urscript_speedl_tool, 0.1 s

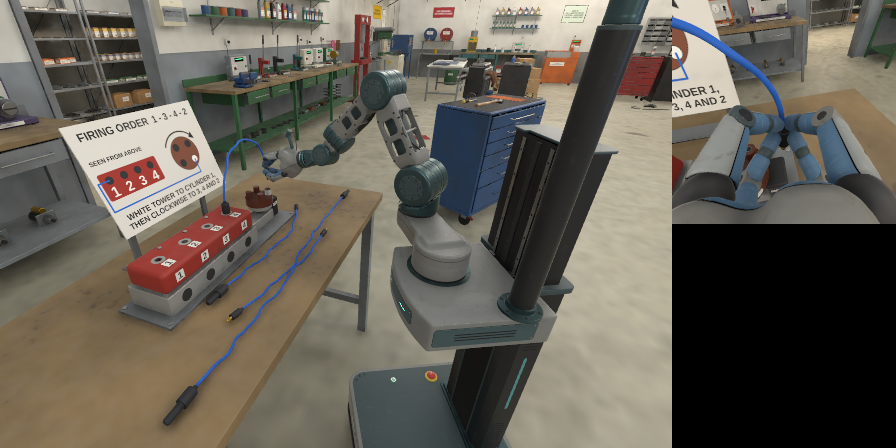R -248 427 1188, -83 33 46, 53 72 44, 13, tips 0 -13 154, 13 0 155, 0 19 157, -18 0 157. Base. Camera 617, 0 49 87, 100 0 0

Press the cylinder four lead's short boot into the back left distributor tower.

speedl(in_tool([-0.078, -0.200, -0.021, -0.07, 0.33, -0.09]), a=5)
rq_move(255)
set_thumb([0.000, 0.000, 0.000])
set_index([0.000, 0.000, 0.000])
set_middle([0.000, 0.000, 0.000])
set_ring([0.000, 0.000, 0.000])
set_base([0.000, 0.000, 0.00])
